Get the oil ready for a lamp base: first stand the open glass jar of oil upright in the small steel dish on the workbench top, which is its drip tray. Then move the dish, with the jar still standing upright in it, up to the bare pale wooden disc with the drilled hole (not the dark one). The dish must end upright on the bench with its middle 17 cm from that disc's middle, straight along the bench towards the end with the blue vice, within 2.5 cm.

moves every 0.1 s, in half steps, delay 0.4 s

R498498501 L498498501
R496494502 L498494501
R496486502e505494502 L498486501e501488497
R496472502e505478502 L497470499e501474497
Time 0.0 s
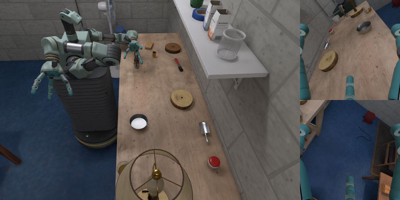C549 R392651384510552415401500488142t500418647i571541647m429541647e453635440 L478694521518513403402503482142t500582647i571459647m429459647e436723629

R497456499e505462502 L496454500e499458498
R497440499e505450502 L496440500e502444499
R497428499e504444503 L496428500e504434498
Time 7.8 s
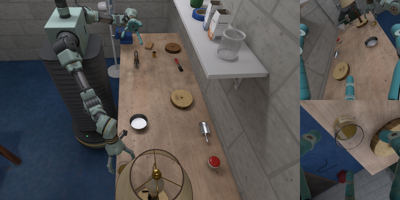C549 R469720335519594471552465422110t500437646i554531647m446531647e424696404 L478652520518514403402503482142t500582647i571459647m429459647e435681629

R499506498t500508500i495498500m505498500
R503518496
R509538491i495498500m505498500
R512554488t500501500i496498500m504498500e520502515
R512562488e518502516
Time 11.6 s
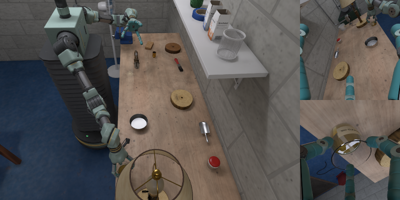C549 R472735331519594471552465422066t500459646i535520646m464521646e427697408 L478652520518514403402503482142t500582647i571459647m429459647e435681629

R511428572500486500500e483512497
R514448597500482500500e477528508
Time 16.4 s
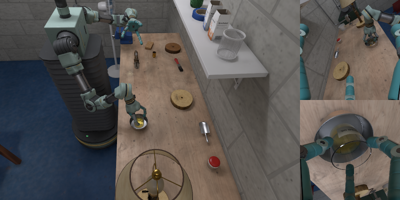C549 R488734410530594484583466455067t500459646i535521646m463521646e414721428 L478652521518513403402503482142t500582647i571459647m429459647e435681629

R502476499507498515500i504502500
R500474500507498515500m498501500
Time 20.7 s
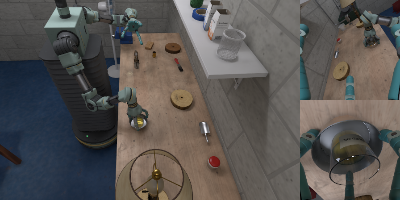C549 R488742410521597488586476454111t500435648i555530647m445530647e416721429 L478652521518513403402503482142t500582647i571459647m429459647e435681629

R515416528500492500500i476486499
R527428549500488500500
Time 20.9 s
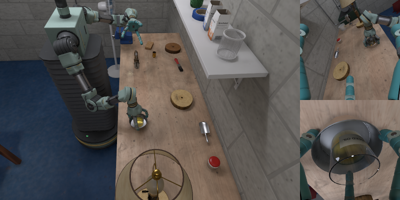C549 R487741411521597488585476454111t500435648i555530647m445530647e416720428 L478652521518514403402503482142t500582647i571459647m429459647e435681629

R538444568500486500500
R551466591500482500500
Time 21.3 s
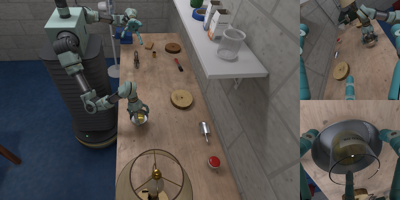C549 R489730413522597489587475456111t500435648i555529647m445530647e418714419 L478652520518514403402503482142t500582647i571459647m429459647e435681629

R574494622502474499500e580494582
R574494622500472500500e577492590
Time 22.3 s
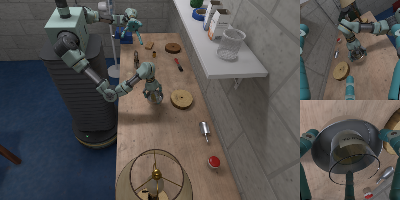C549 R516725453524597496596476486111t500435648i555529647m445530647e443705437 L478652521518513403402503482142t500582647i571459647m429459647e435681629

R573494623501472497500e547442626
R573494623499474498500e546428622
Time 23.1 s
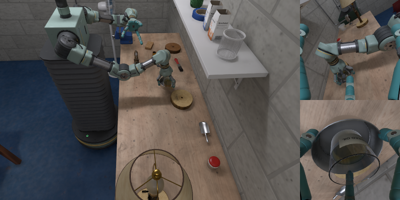C549 R540725490523597503596476515111t500434648i556528647m445530647e459692473 L478652521518513403402503482142t500582647i571459647m429459647e435681629

R501538513t501517501
R497522504t501517501
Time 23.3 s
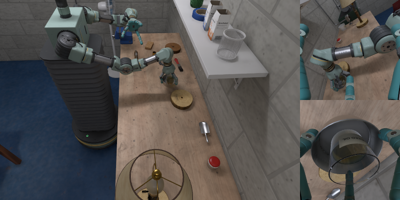C549 R545727498523597504595476519111t500434648i556528647m445530647e462685481 L478652521518513403402503482142t500582647i571459647m429459647e435681629

Rt501517501
Rt501516501i476486499
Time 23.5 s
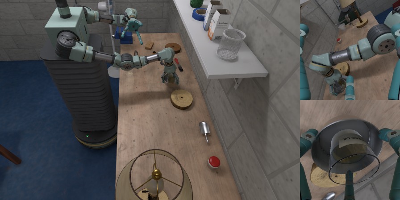C549 R547731502524597504595476521111t500434648i556528647m445530647e464681485 L478652521518513403402503482142t500582647i571459647m429459647e435681629

Rt501516501
Rt501517501
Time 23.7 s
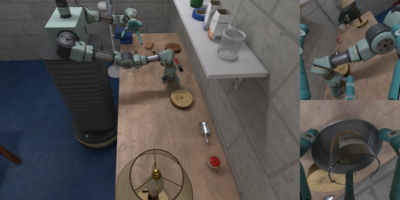C549 R548734503523597505595476521111t500434648i556528647m445530647e464678486 L478652521518513403402503482142t500582647i571459647m429459647e435681629

Rt502517501
Rt502517501
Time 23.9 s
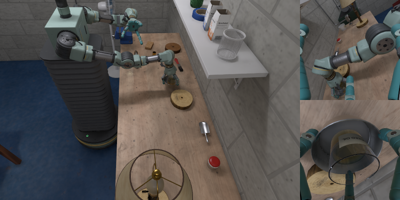C549 R548735503523597505595476521111t500434648i556528647m445530647e464678487 L478652521518513403402503482142t500582647i571459647m429459647e435681629

Rt502517501
R491494495t502517501m521487500
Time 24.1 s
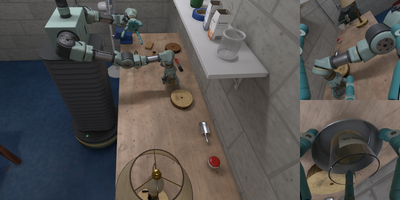C549 R548735503524597505595476521111t500434648i556528647m445529647e464678487 L478652521518513403402503482142t500582647i571459647m429459647e435681629

R489494492t502517501
R489494490t502517501
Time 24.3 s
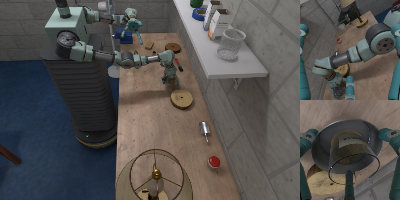C549 R548735503524597505595476521111t500434648i556528647m445530647e464678487 L478652521518513403402503482142t500582647i571459647m429459647e435681629

Rt502517501i476485499
Rt502517501
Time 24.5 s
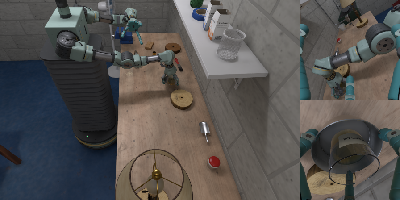C549 R548735503524597505595476521111t500434648i556528647m445530647e464678487 L478652521518513403402503482142t500582647i571459647m429459647e435681629

Rt502517501
Rt502517501
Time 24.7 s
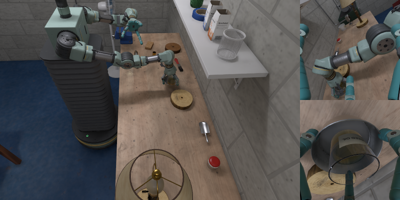C549 R548735503524597505595476521111t500434648i555528647m445529647e464679487 L478652521518513403402503482142t500582647i571459647m429459647e435681629

Rt502517501
Rt502517501m521488500
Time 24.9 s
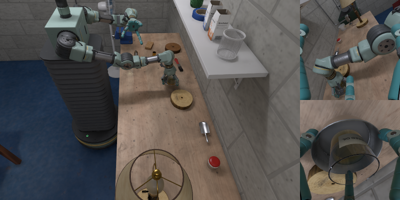C549 R548735502524597505595476521111t500434648i555528647m445529647e464680486 L478652521518513403402503482142t500582647i571459647m429459647e435681629

R496498497t502517501
R499506498t502517501
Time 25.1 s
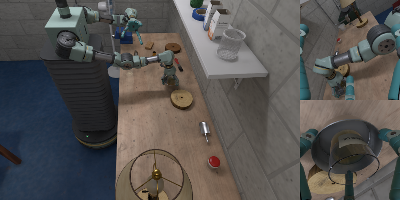C549 R548735502524597505595476521111t500434648i555528647m445529647e464680486 L478652521518513403402503482142t500582647i571459647m429459647e435681629

R500516500t502517501i475485499
R498526501t502517501m520488500
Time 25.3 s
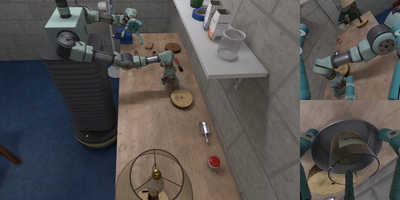C549 R548735502524597505595476521111t500434648i555528647m445529647e464680486 L478652521518513403402503482142t500582647i571459647m429459647e435681629

R496530502t502517501
R496526500t502517501
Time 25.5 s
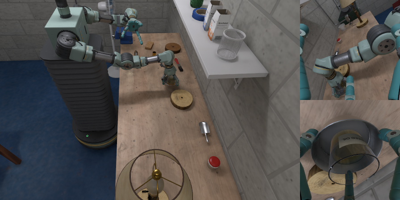C549 R548735502524597505595476521111t500434648i555528647m445529647e464680486 L478652521518513403402503482142t500582647i571459647m429459647e435681629

R495516498t502517501i476484499
Rt502517501
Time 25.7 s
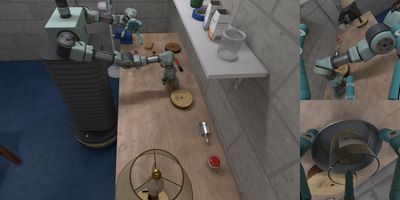C549 R549737503523597505595476521111t500434648i555528647m445529647e464678486 L478652521518513403402503482142t500582647i571459647m429459647e435681629

Rt502517501
Rt502518501m520489500
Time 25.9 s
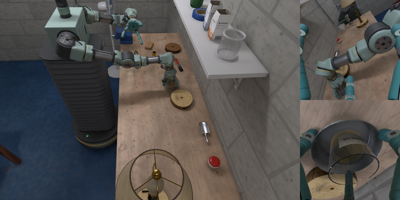C549 R549740503523597505595476521111t500434648i555528647m444529647e465677486 L478652521518513403402503482142t500582647i571459647m429459647e435681629

R489496496t502518501
Rt502518501i476484498
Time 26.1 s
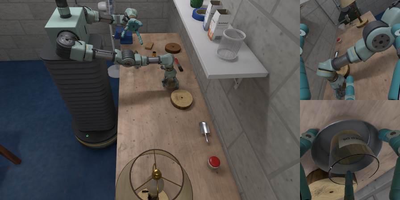C549 R549742503523597505595476521111t500434648i555528647m444529647e466674486 L478652521518513403402503482142t500582647i571459647m429459647e435681629

Rt502518501
Rt502518501
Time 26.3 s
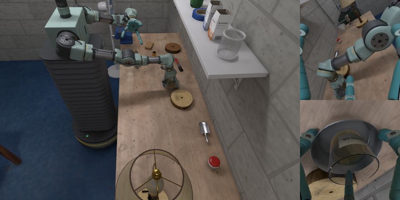C549 R549742503523597505595476521111t500434648i555528647m444529647e466673486 L478652521518513403402503482142t500582647i571459647m429459647e435681629

Rt502516501i477484499m519490500
R491498495t501508501i489492501m509495501
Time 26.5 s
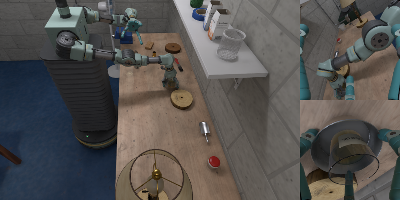C549 R549742503523597505595476521111t500434648i555528647m444529647e466673486 L478652521518513403402503482142t500582647i571459647m429459647e435681629

R491498495501500497500t500499500i500501500m499500500
Rt500498500i501501500m498501500
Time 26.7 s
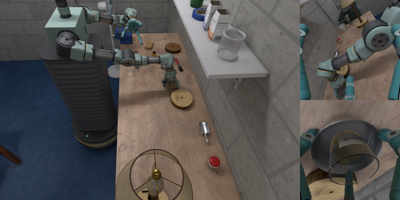C549 R549742503523597505595476521111t500434648i555528647m444529647e466673486 L478652521518513403402503482142t500582647i571459647m429459647e435681629

Rt500498500i502501500m498501500
R495494498500500496500t500497500i503501500m497502500
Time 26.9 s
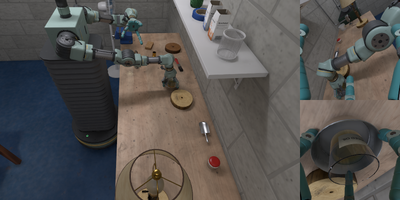C549 R549742503523597505595476521111t500434648i555528647m444529647e466673486 L478652521518513403402503482142t500582647i571459647m429459647e435681629

R499492498t500497500i504503500m497503500
R503490501501500493500i503504500m497504500
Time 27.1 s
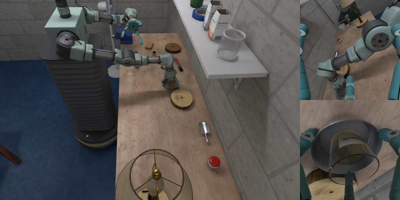C549 R549742503524597505595476521114t500432648i556529647m443529647e466673486 L478652521518513403402503482142t500582647i571459647m429459647e435681629

R506488499502500490500t500500499
R510484502504500485500i501503499
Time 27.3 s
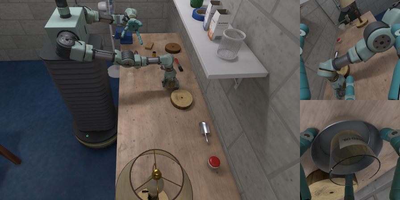C549 R549742503524597505595475521117t500431648i558530647m442530647e466675486 L478652521518513403402503482142t500582647i571459647m429459647e435681629

R514482502504500480500t500502499m500501499e481534511
R517478503506500475500t500502500e478542515
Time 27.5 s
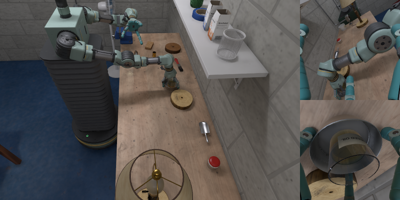C549 R550742503525597505594474521122t500429648i560531647m440532647e465676486 L478652521518513403402503482142t500582647i571459647m429459647e435681629

R519478502507500472500t500502500e476544515
R519478502507500472500t500502500m500501500
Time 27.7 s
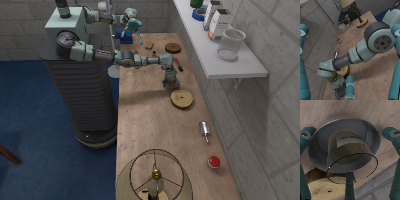C549 R551741503528596505594472521125t500428647i561533647m439534647e465676487 L478652521518513403402503482142t500582647i571459647m429459647e435681629

R521478503505500473500
R519482502505500478500t500502500
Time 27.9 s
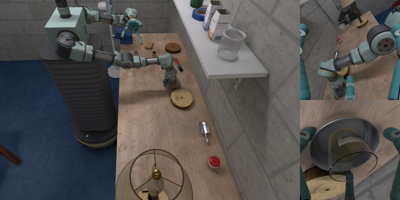C549 R553740504532594507592467520125t500428646i561535646m439534647e464679487 L478652521518513403402503482142t500582647i571459647m429459647e435681629

R519484502503500483500
R512488501504500489500
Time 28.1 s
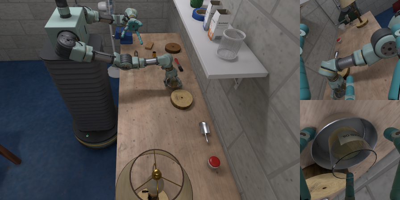C549 R555739504539592508590460520125t500429646i561535646m439534646e462683489 L478652521518513403402503482142t500582647i571459647m429459647e435681629

Rt500502501
hold
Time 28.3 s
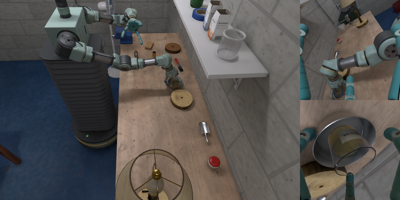C549 R557737504545589510587454519125t500429646i561535646m439535646e460686490 L478652521518513403402503482142t500582647i571459647m429459647e435681629

Rt500501501
hold
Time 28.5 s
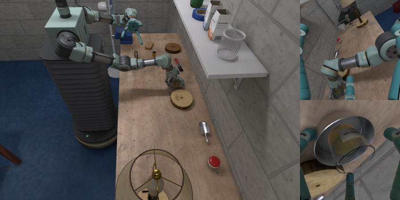C549 R558736505549587510584450519125t500430646i561535646m439535647e459688490 L478652521518513403402503482142t500582647i571459647m429459647e435681629

hold
hold
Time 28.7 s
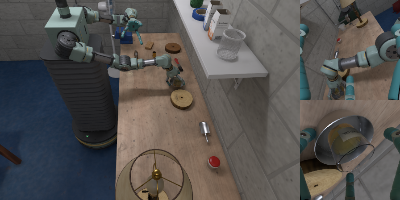C549 R559736505550586511584449518125t500430646i561535646m439535647e459688490 L478652521518513403402503482142t500582647i571459647m429459647e435681629

hold
R497498499
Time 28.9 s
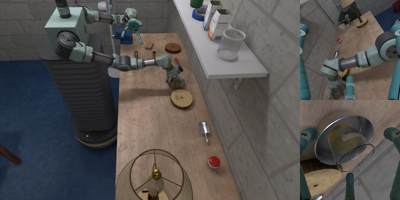C549 R559736505550586511584448518125t500430647i561535646m439535647e459688490 L478652521518513403402503482142t500582647i571459647m429459647e435681629

hold
hold
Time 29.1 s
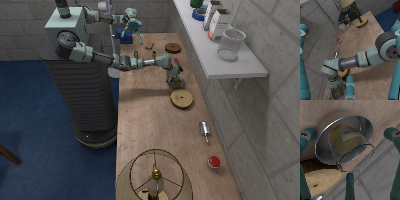C549 R559736505550586511584448518125t500430647i561535646m439535647e459688490 L478652521518513403402503482142t500582647i571459647m429459647e435681629

hold
Rt500500499m499500500
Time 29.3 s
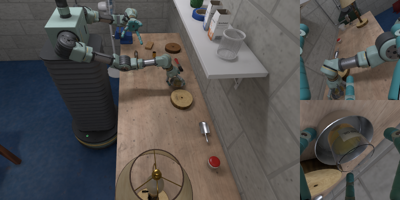C549 R559736505550586511584448518125t500430647i561535646m439535647e459688490 L478652521518513403402503482142t500582647i571459647m429459647e435681629

Rt500492499i506504500m493504500
Rt500491499
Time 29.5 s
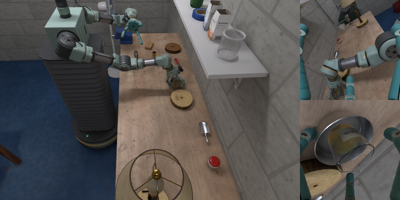C549 R559736505550586511584448518125t500430647i561535646m439535647e459687490 L478652521518513403402503482142t500582647i571459647m429459647e435681629

R496496497498500501500t500493500
R496494497t500498500
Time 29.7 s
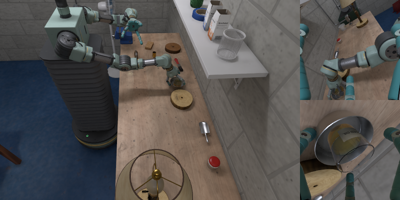C549 R559736505550586511584448518125t500430647i561535646m439535647e459687490 L478652521518513403402503482142t500582647i571459647m429459647e435681629

R495486498
R495474498
